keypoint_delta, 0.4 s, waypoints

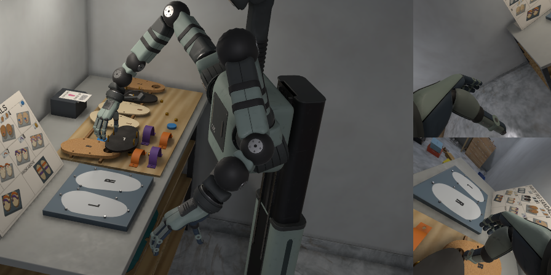R -259 930 1686, 4 100 -1, -49 1 -87, 58, tips 13 5 105, 17 75 106, 4 75 106, -10 74 102. L 6 754 907, 0 100 1, 97 -1 25, 81, tips 13 10 103, 18 -89 104, 3 -90 105, -11 -90 102. Base. Camera 1051, 4 48 88, 100 -9 0

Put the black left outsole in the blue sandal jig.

R509499526460499541537502476t500481496i500518496m500518497r500520498 L500500500 B500500500
